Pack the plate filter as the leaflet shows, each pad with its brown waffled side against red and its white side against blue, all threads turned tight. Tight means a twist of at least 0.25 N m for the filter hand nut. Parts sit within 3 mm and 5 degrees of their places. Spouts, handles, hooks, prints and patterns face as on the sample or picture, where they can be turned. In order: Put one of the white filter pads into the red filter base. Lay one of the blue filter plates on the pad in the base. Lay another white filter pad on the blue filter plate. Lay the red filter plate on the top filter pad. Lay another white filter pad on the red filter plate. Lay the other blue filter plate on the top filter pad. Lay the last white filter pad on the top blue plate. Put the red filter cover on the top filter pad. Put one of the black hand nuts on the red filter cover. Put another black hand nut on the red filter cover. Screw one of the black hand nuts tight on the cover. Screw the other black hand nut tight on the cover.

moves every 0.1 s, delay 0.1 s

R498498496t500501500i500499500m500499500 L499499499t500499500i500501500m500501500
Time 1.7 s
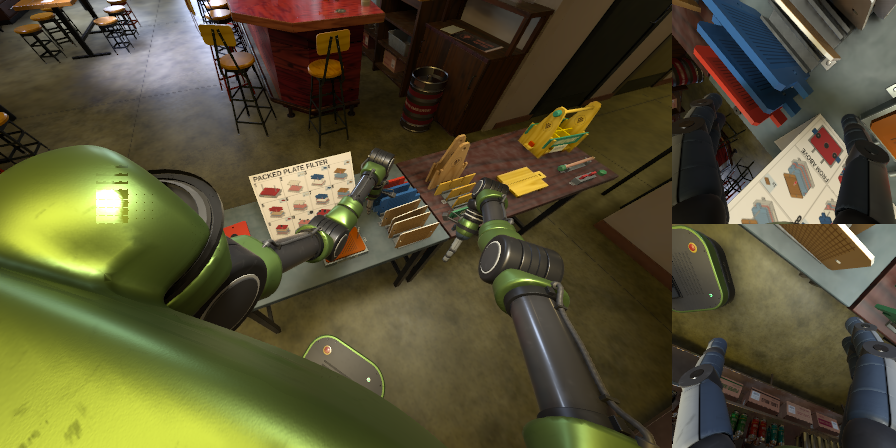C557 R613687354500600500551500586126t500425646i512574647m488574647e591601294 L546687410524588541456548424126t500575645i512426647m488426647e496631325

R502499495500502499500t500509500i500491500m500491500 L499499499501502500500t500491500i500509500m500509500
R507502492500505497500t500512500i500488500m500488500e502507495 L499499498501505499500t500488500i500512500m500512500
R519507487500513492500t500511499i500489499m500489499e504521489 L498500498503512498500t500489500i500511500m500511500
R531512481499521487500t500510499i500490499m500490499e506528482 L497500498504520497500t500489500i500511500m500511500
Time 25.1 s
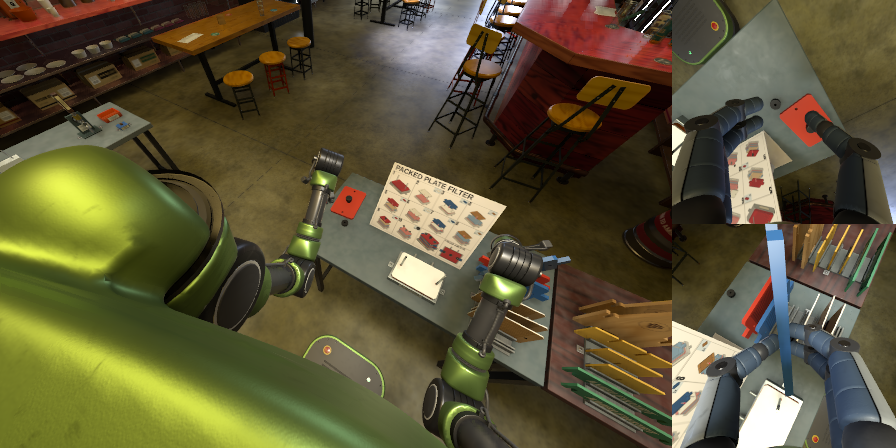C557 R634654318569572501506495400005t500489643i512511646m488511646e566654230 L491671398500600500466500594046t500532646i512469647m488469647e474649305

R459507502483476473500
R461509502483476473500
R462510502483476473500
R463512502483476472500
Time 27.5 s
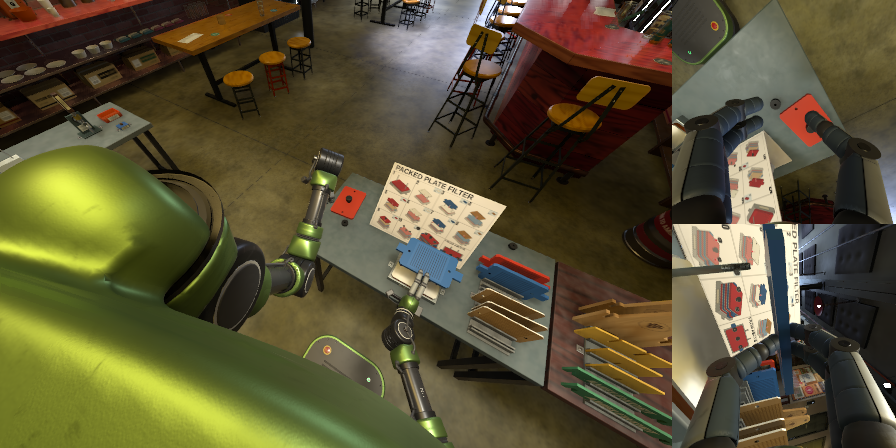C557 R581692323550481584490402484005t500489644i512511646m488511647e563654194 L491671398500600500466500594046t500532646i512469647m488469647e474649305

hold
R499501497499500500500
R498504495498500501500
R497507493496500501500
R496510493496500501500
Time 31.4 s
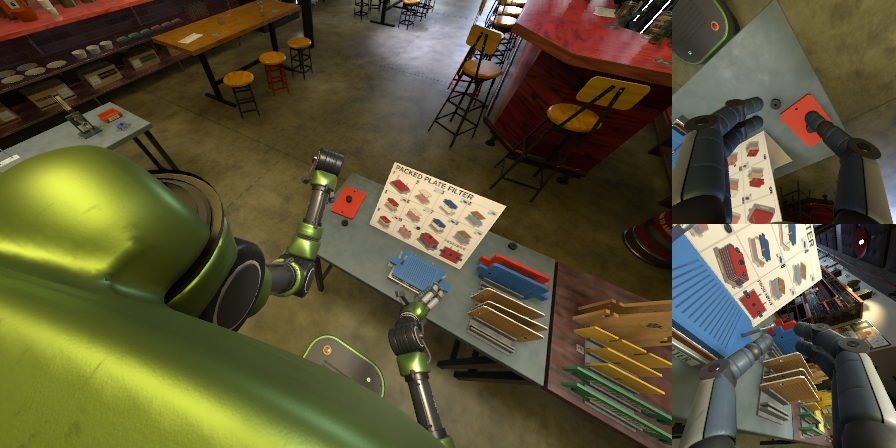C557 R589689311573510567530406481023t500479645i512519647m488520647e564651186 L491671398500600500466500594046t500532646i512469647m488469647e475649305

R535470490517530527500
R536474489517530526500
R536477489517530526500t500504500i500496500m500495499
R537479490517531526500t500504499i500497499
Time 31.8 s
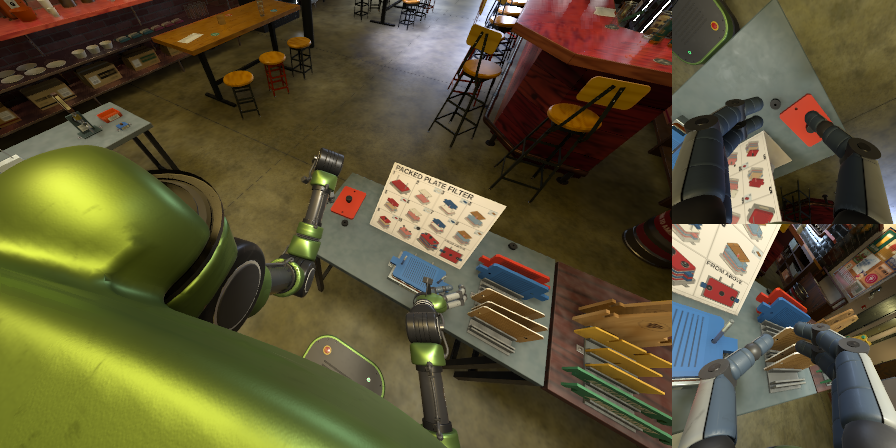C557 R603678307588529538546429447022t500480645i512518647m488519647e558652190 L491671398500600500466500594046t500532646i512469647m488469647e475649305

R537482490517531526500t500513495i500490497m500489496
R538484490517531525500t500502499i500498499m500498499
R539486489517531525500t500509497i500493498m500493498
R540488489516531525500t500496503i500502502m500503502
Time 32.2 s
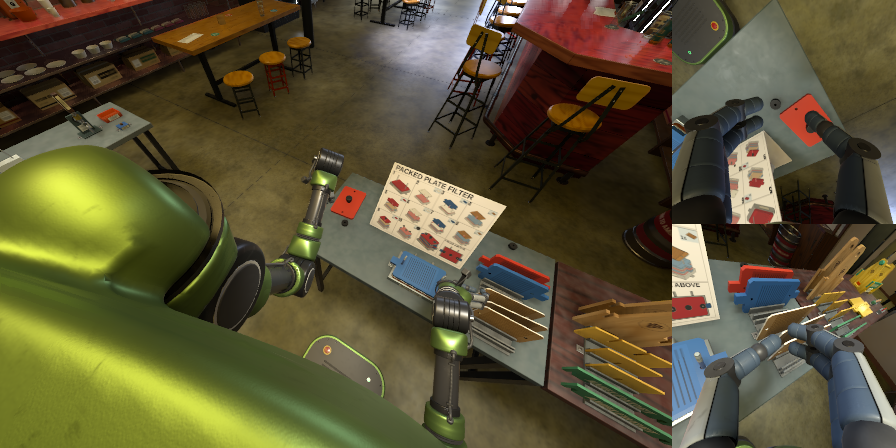C557 R615673304586549516541453422008t500488643i512513645m488512645e556654197 L491671398500600500466500594046t500532646i512469647m488469647e475649305

R541490488516531525500t500502500i500498500m500498500
R541493488516531525500t500495503i500503502m500504502
R542495488516531525500
R543498488516531525500
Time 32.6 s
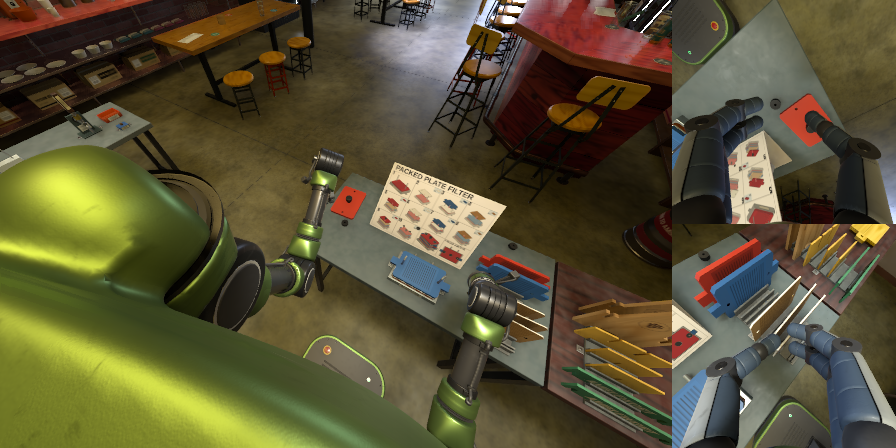C557 R629671300569573498518480404009t500487645i512513646m488513646e557656209 L491671398500600500466500594046t500532646i512469647m488469647e474649305

R543501488515530526500
R543505487513530528500t500499500
R542508487512529529500
R540514487509529530500
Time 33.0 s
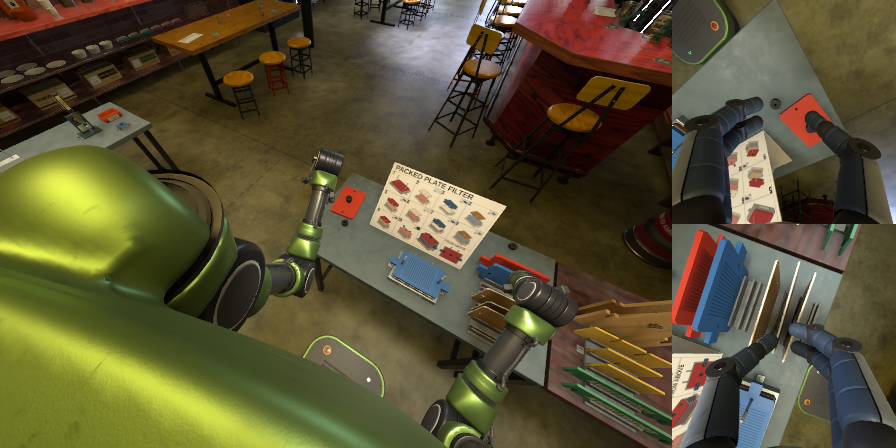C557 R645673295534594491481498402013t500484646i512514647m488514647e569655225 L491671398500600500466500594046t500532646i512469647m488469647e474649305

R536520489507526530500
R528526491504521526500
R520530493503514519500
R510529496501507511500
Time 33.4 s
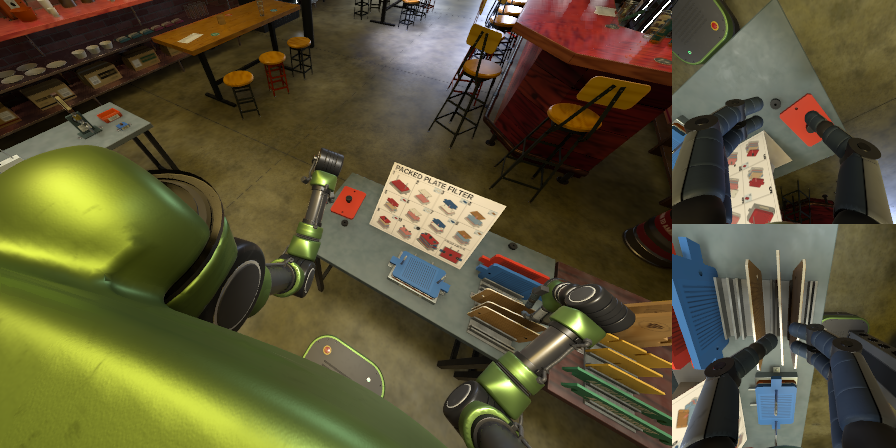C557 R654680293503600492458494409013t500484646i512514647m488514647e579652231 L491671398500600500466500594046t500532646i512469647m488469647e474649305

R503524498
R500516499
R499510499
R499505499
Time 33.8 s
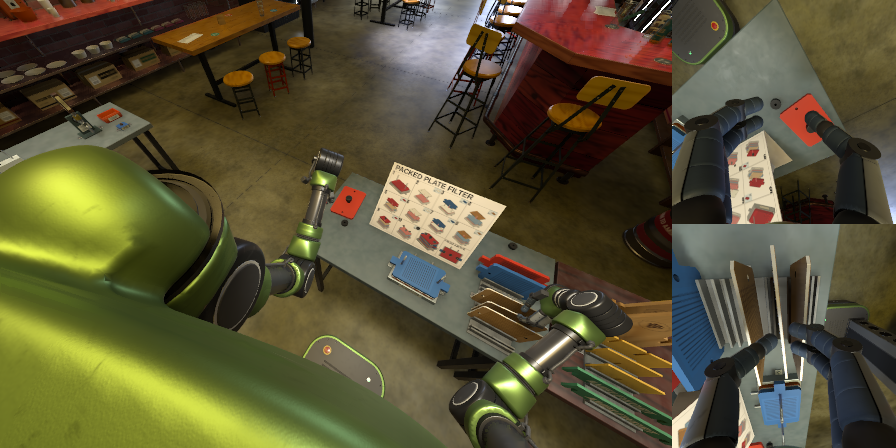C557 R656688292495600492455491411013t500484646i512514647m488514647e582652232 L491671398500600500466500594046t500532646i512469647m488469647e474649305

hold
hold
hold
hold
R499503500
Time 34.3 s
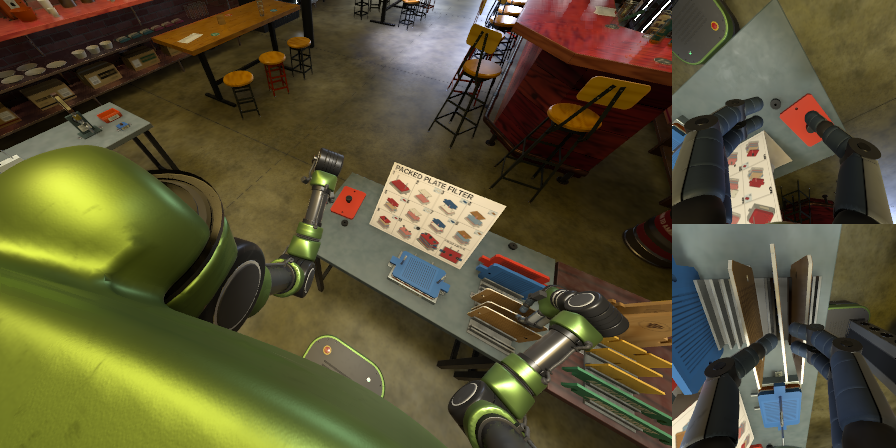C557 R656690292496600492455491411013t500484646i512514647m488514647e582652231 L491671398500600500466500594046t500532646i512469647m488469647e474649305

R499508500
R498512500
R499513500t500505500i500495500m500495500
R499512500
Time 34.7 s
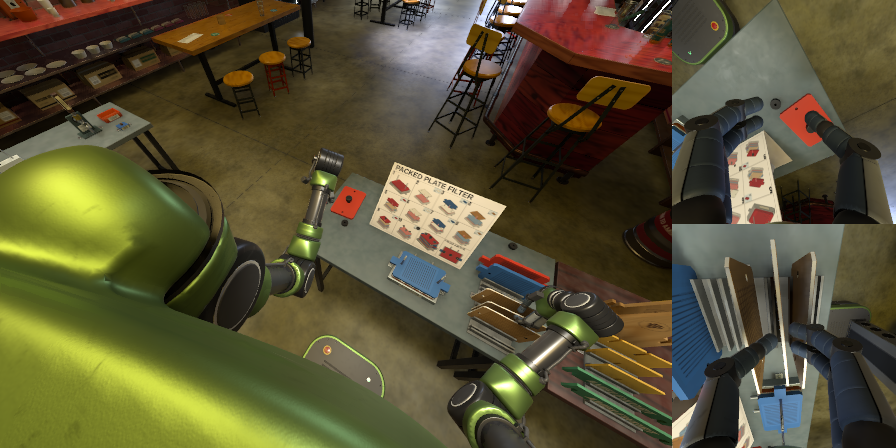C557 R655692293496600492455491411013t500484646i512514647m488514647e581652231 L491671398500600500466500594046t500532646i512469647m488469647e474649305

R500509500t500506500i500494500m500494500
R500505500t500506500i500494500m500494500
Rt500506500i500495500m500494500
Rt500506497i500495498m500495498
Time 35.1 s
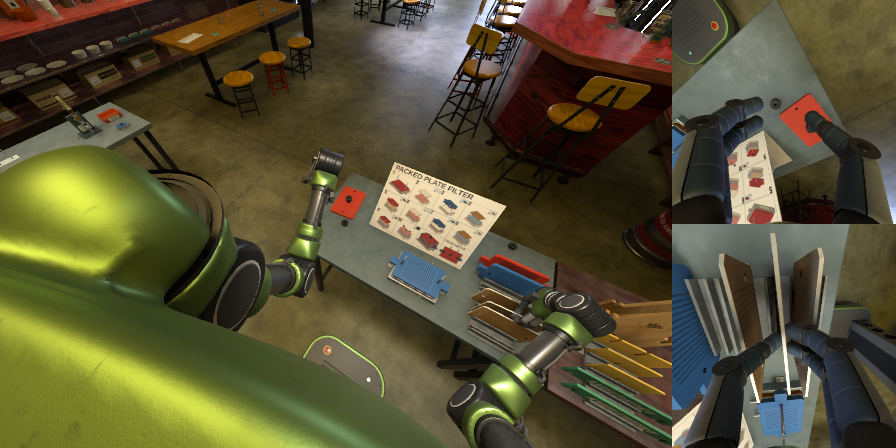C557 R656695293496600492455491411001t500490646i512508648m488508647e581652231 L491671398500600500466500594046t500532646i512469647m488469647e474649305

R499501499t500517489i500486492m500486492
Rt500527482i500477487m500478487
Rt500529481i500476486m500477487
R499498499m500477487
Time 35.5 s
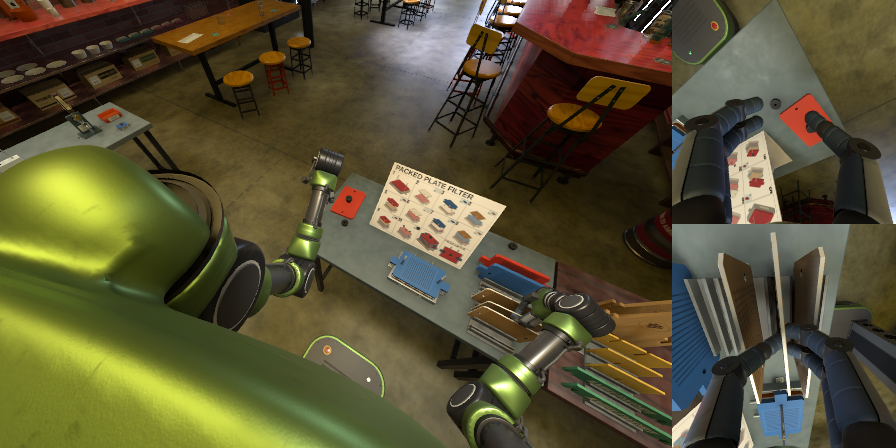C557 R656696293496600492455491411000t500492644i512507646m488507646e581652231 L491671398500600500466500594046t500532646i512469647m488469647e474649305

R499495499
R500487499
R500475499
R500458499
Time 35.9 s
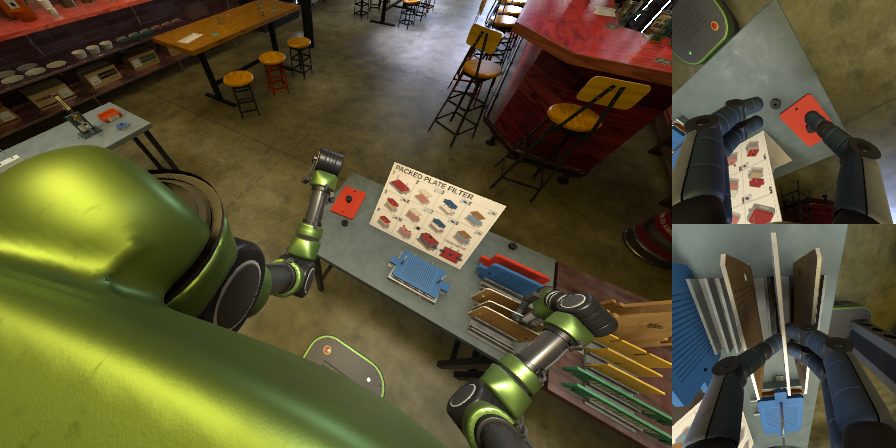C557 R655693293496600492455491411000t500493644i512507646m488507646e581652231 L491671398500600500466500594046t500532646i512469647m488469647e474649305

R500439499
R496426501
R488422503
R478432507500496494500
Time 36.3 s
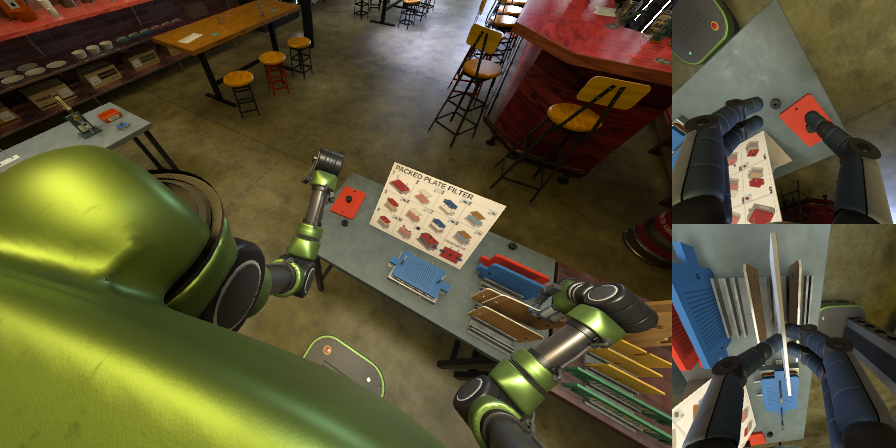C557 R655673293496600493455492411000t500493644i512507646m488507646e585650233 L491671398500600500466500594046t500532646i512469647m488469647e474649305

R469449510500489483500
R462467513499481474500
R458479514497476469500
R456487514495473469500
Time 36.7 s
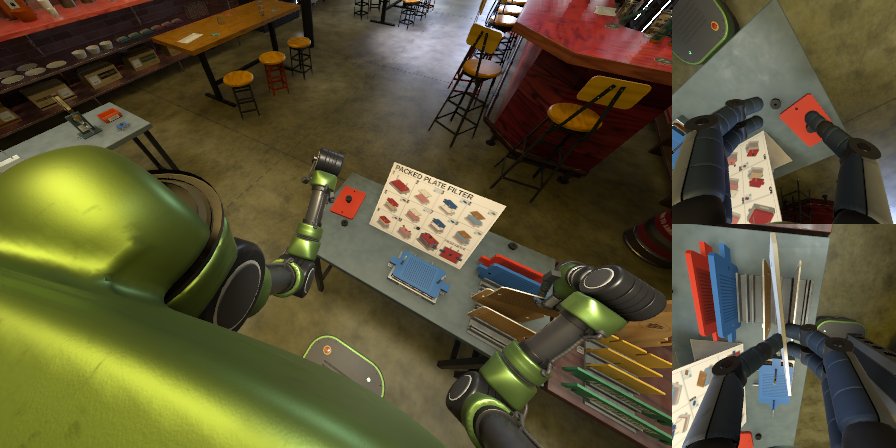C557 R645656297518598494468500405000t500493644i512507646m488507646e581651235 L491671398500600500466500594046t500532646i512469647m488469647e474649305

R456493514492472469500
R457497515490471470500
R459501515488471471500
R460503514487471472500t500527483i500476486
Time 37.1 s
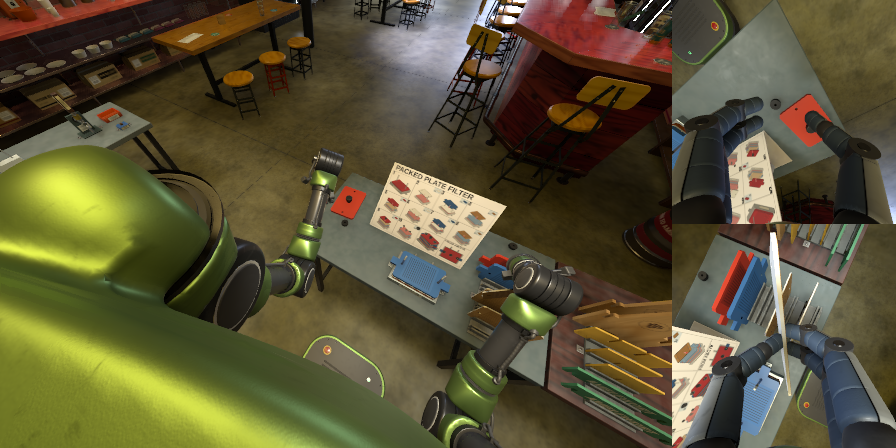C557 R631653302555584498501497400000t500493644i512507646m488507646e566655226 L491671398500600500466500594046t500532646i512469647m488469647e474649305

R461506513486471472500
R461508512485472472500
R462510512485472472500
R464512511484472472500
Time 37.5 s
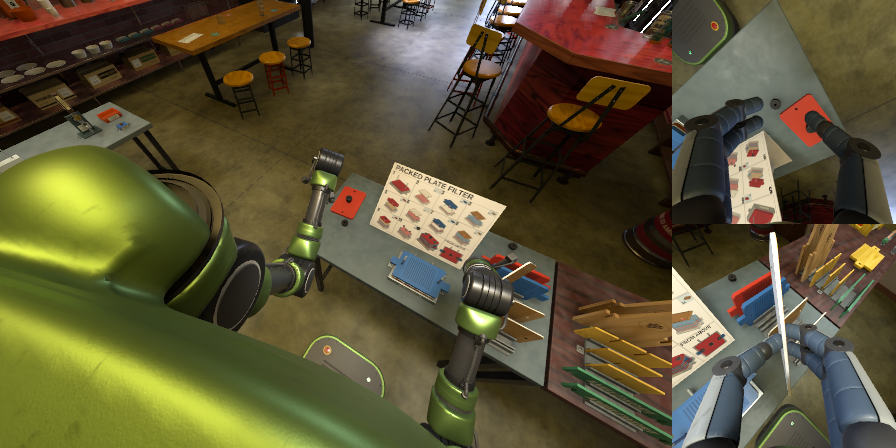C557 R618655307579560509530475408000t500493644i512507646m488507646e559656213 L491671398500600500466500594046t500532646i512469647m488469647e474649305

R465513511484472472500
R467515510484472472500
R467516510484473472500
R468518510484473471500
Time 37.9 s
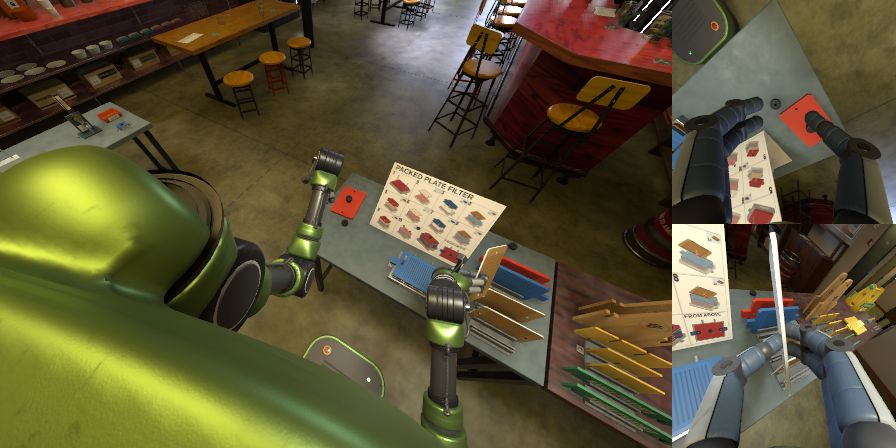C557 R606659312589534529544446429000t500493644i512507646m488507646e558655201 L491671398500600500466500594046t500532646i512469647m488469647e475649305

R469519510484474470500
R470521509485474470500
R470523509485474470500
R471526509484475470500
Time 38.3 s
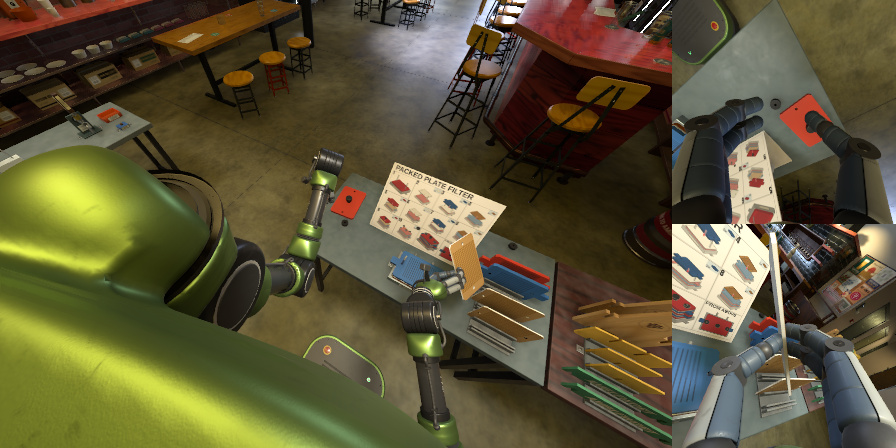C557 R595665316584509553537419454000t500493644i512507646m488507646e561653193 L491671398500600500466500594046t500532646i512469647m488469647e475649305

R472529509484475469500
R474533509484476469500
R475539508483476469500
R479542506485480474500
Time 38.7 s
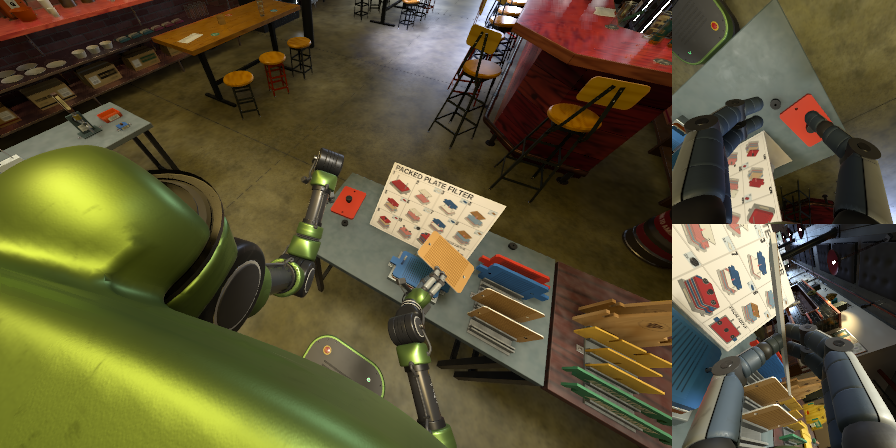C557 R585675320565492575513403479000t500493644i512507646m488507646e563652189 L491671398500600500466500594046t500532646i512469647m488469647e475649305

R485542504490487482500
R492537502495493491500
R496530500
R499522499
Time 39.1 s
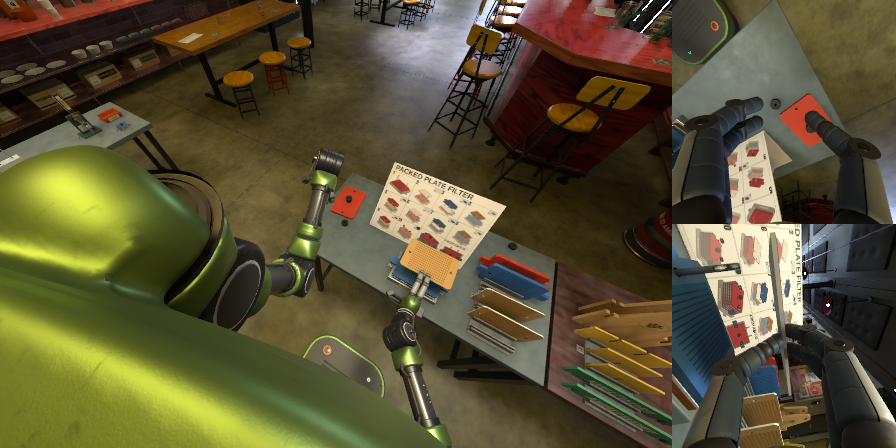C557 R580689322551489585494401491000t500493644i512507646m488507646e564653190 L491671398500600500466500594046t500532646i512469647m488469647e474649305

R500514499
R500507499
R500503499
hold
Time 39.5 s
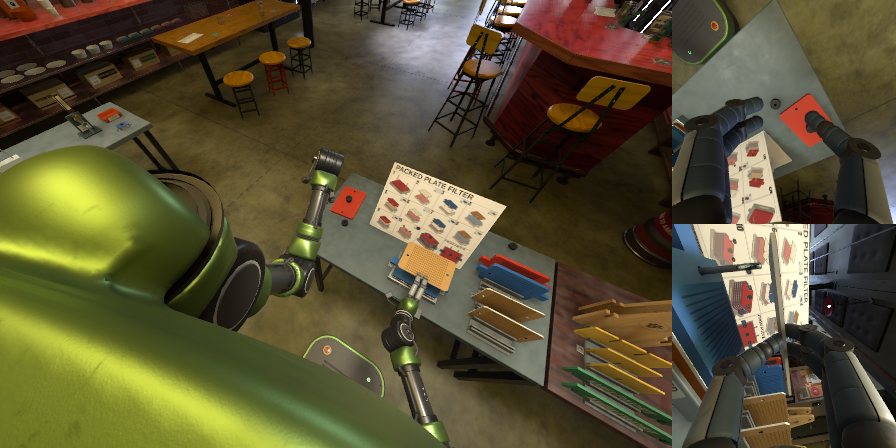C557 R580694322551489586494401491000t500493644i512507646m488507646e563653192 L491671398500600500466500594046t500532646i512469647m488469647e474649305

hold
hold
R499501499t500526484i500475485m500476486
R499503499501500500500
R499506499502500499500
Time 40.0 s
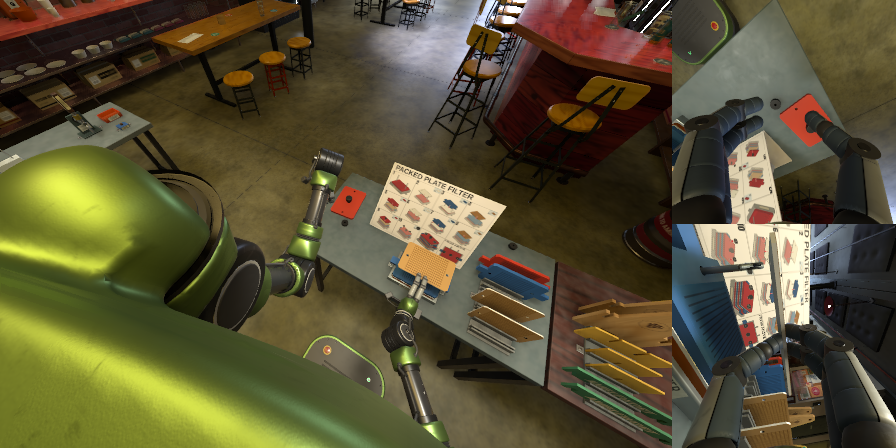C557 R580695322551489586495401491000t500493644i512507646m488507646e563653192 L491671398500600500466500594046t500532646i512469647m488469647e475649305

R499508500
R499509500
R499509500
R499508499
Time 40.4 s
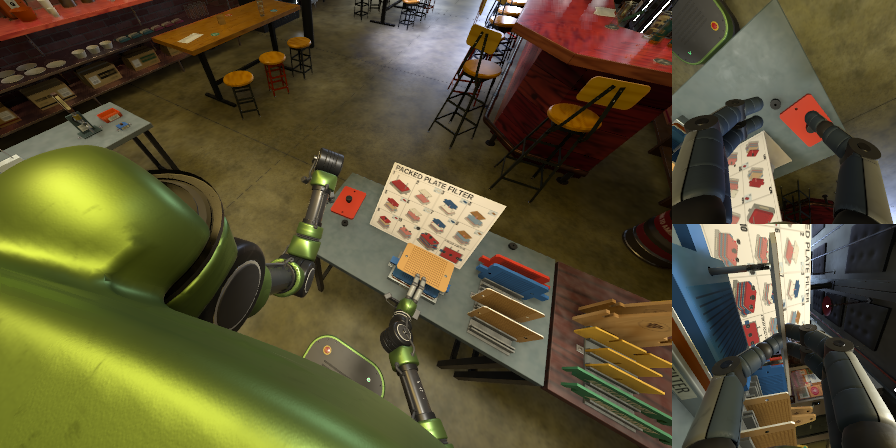C557 R579698322551488585494401489000t500492644i512507646m488507646e563653193 L491671398500600500466500594046t500532646i512469647m488469647e474649305

R499506499
hold
hold
R500500499
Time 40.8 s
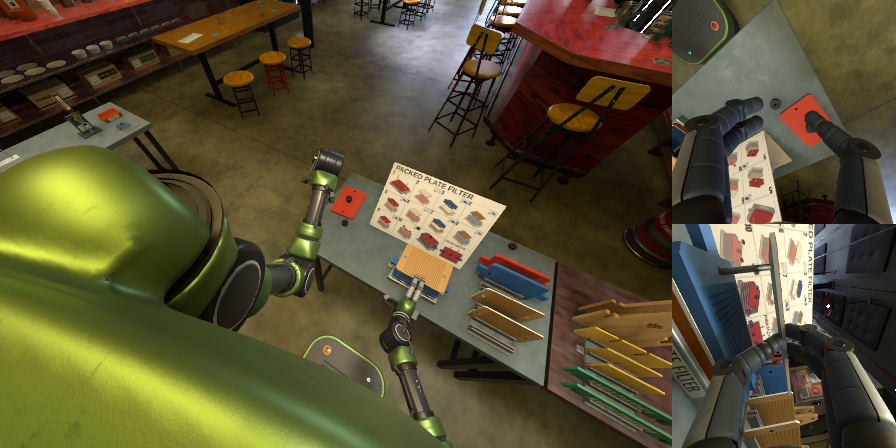C557 R579700322551488585494401489000t500492644i512507646m488507646e563654195 L491671398500600500466500594046t500532646i512469647m488469647e474649305

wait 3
R501504499497501502500
R501509499494501504500
R501515500490500506500
R500518500487500508500t500520489i500481490m500482490
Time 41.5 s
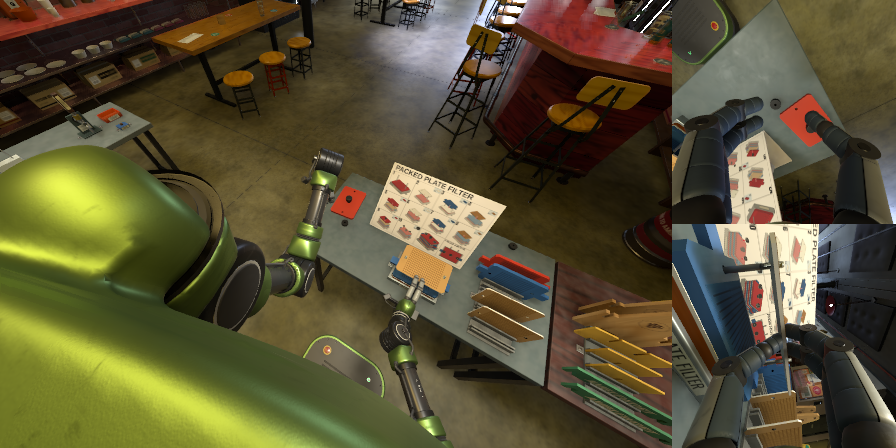C557 R579701322551491585496400492000t500492644i512507646m488507646e563654195 L491671398500600500466500594046t500532646i512469647m488469647e474649305

R500516500488500508500t500507497i500493497m500493497
R499512499491500506500t500499500i500501500m500501500
R500507499495500504500t500498500i500502500m500502500
Rt500497500i500503500m500503500
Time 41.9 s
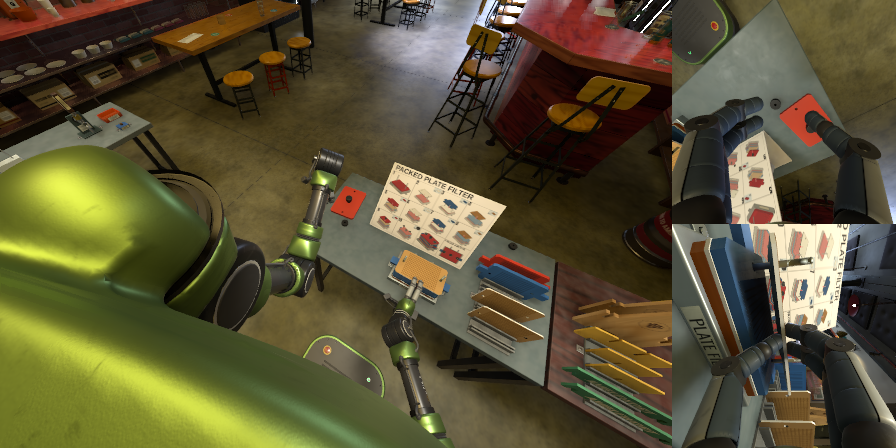C557 R580707322552507585504400506000t500491645i512508647m488508646e562654196 L491671398500600500466500594046t500532646i512469647m488469647e474649305

Rt500497500i500503500m500503500
hold
Ri500502500
hold
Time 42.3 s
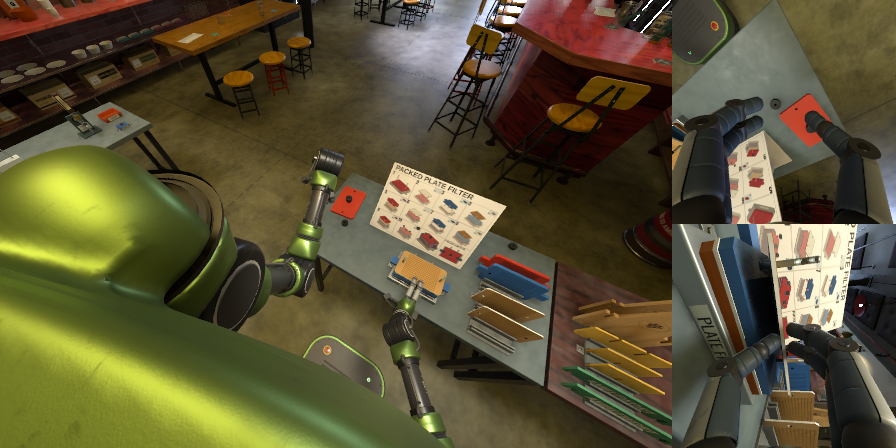C557 R580708322551510585506400508007t500487645i512511647m488511647e562654196 L491671398500600500466500594046t500532646i512469647m488469647e474649305

R499500499
R499500498
R498501496
R497503494
R495504492t500497500i500503500m500503500
R494505490
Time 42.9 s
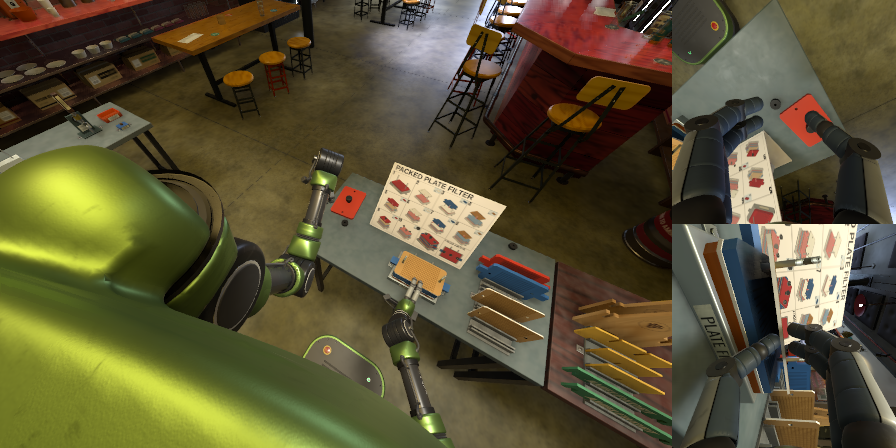C557 R579709321551510585506400508008t500487645i512512647m488512647e562654195 L491671398500600500466500594046t500532646i512469647m488469647e474649305

R494499487t500497501m500503500
R495488484t500497501
R502471486503504504500
R515455491509512511500t500499500
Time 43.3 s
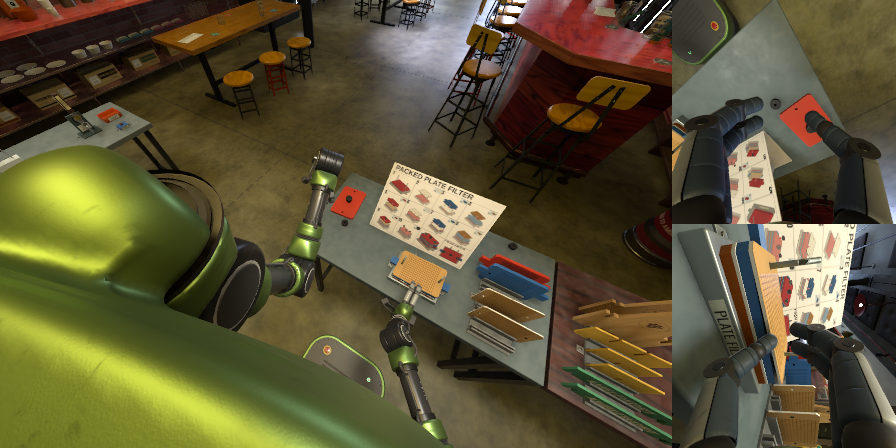C557 R577709317551510585506400508014t500484645i512515647m488515647e564653192 L491671398500600500466500594046t500532646i512469647m488469647e475649305

R528447498515520518500t500501500
R536449502519525522500t500501500
R540455505521528524500
R542462507521530526500
